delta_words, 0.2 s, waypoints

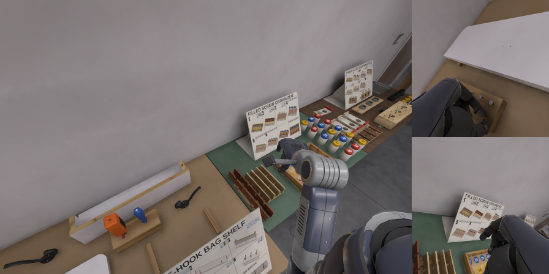R 258 488 374, 4 96 26, 14 -27 95, 42, tips 15 8 125, 15 86 126, 6 44 74, -10 40 66, -21 39 59. L -483 810 -198, 0 100 0, 100 0 2, 0, tips 15 -35 124, 16 -55 125, 6 -44 69, -10 -41 62, -21 -40 56. Base. Camera 1706, 0 71 70, 100 0 0

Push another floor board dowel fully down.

R right 0 tipaway 0 close 1t500501500i500500500m500500499r500500500l500500501 L right 0t500499499i500502499m500500501r500500500l500500500 B500500500
